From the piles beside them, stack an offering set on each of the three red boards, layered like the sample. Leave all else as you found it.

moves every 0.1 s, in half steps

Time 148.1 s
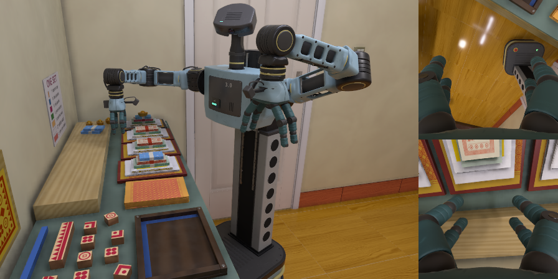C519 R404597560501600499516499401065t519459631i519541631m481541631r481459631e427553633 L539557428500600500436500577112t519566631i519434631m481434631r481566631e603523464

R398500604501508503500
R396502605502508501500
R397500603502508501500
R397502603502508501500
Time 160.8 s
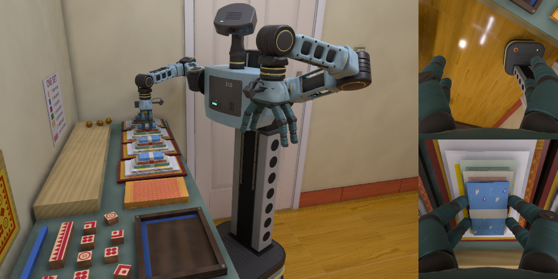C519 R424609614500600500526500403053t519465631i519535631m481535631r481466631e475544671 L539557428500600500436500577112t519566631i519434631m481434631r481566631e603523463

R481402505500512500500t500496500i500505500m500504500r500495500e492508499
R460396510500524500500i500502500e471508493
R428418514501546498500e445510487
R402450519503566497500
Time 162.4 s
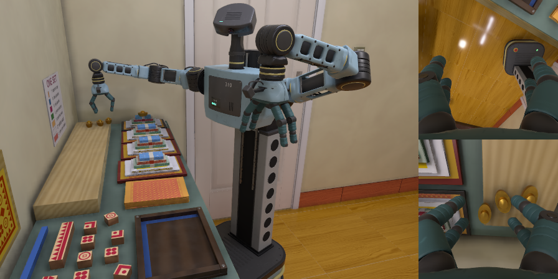C519 R366594626508600500403508476062t519461631i519539631m481539631r481461631e435551646 L538557428500600500436500577112t519566631i519434631m481434631r481566631e603523463

R488502504
hold
hold
hold
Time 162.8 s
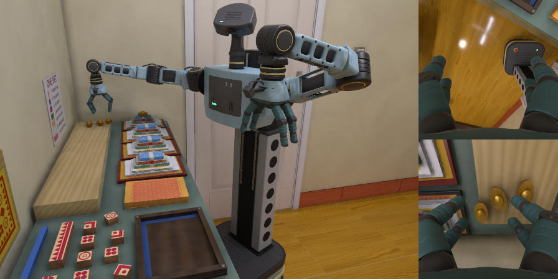C519 R364594626507600501402507480062t519461631i519539631m481539631r481461631e434552644 L539557428500600500436500577112t519566631i519434631m481434631r481566631e603523463

B498497505
B493487518
B488477532
B486474536
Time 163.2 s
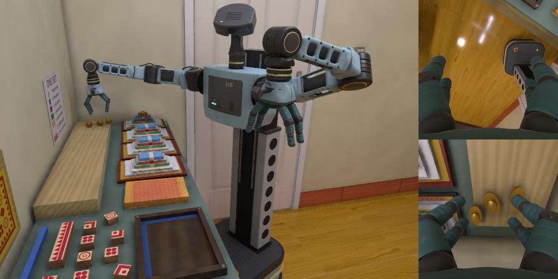C519 R361593622507600502403507475062t519461631i519539631m481539631r481461631e429552645 L545557432500600501433499574112t519566631i519434631m481434631r481566631e607523472

B489482525
hold
hold
hold
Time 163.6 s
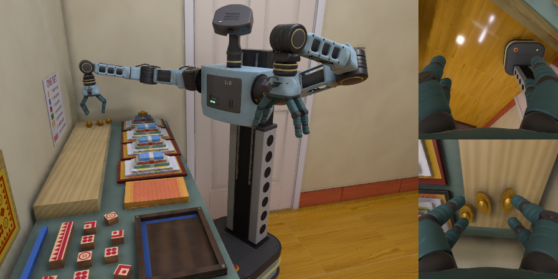C519 R358594621507600502405507471062t519461631i519539631m481539631r481461631e425552645 L550556440500600500429500571112t519566631i519434631m481434631r481566631e610523480

hold
hold
hold
hold
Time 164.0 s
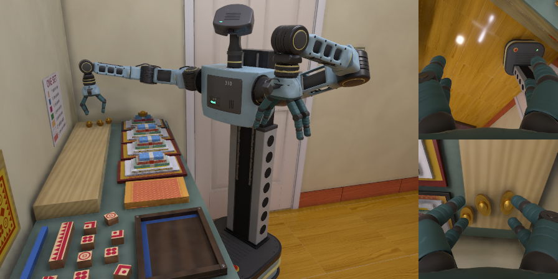C519 R358594620507600502405507471062t519461631i519539631m481539631r481461631e425552645 L550556439500600500429500571112t519566631i519434631m481434631r481566631e611523480

hold
hold
hold
hold
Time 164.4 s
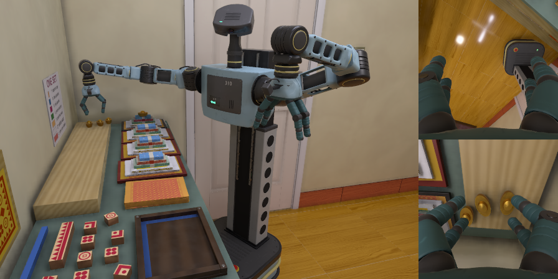C519 R358594620507600502405507471062t519461631i519539631m481539631r481461631e425552645 L550557438500600500429500571112t519566631i519434631m481434631r481566631e610523480

R477508504t500505500i500495500m500495500r500505500
R451518504t500502500i500498500m500498500r500502500
R438530503t500505500i500493500m500493500r500507500
R445536504t500505500i500496500m500495500r500505500
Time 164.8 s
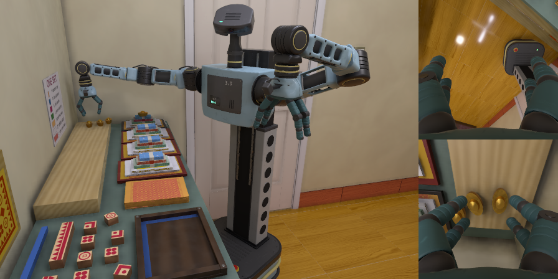C519 R352596621507600501405507471055t519464631i519536631m481536631r481464631e421552637 L550557439500600500429500571112t519566631i519434631m481434631r481566631e610523480

R464528503i500495500m500495500r500505500
Rt500505500i500495500m500495500r500505500
Rt500505500i500495500m500495500r500505500
Rt500501500i500497500m500497500r500503500
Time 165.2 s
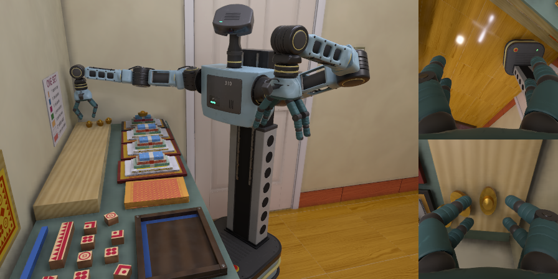C519 R347600621507600502405507471043t519471631i519530631m481530631r481470631e419553630 L550557439500600500429500571112t519566631i519434631m481434631r481566631e611523480

Rt500505499i500492498m500492498r500508498
R502500501t500502500i500496499m500497499r500503499
R500514500i500498500m500499500r500502500
R500540500500502500500t500502500i500496500m500497500r500504500
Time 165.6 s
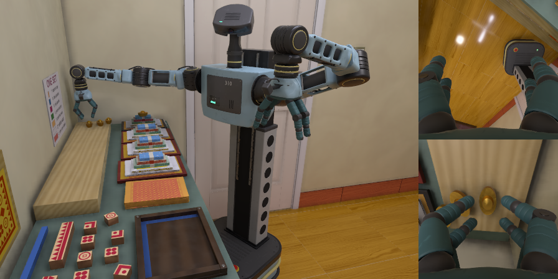C519 R347600621507600502405507471035t519474631i519525630m481525630r481475630e419553630 L550557439500600500429500571112t519566631i519434631m481434631r481566631e610523480

R498558499t500500501i500500501m500501501r500499501
R500562500i500501501
R500546500t500499500i500502500
R502526501
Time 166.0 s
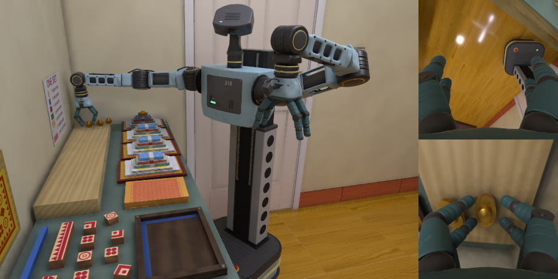C519 R346610621507600502404507472035t519474631i519525631m481525631r481474631e419556629 L550557439500600500429500571112t519566631i519434631m481434631r481566631e611523480

R502508501499500502500i500501500
hold
hold
hold
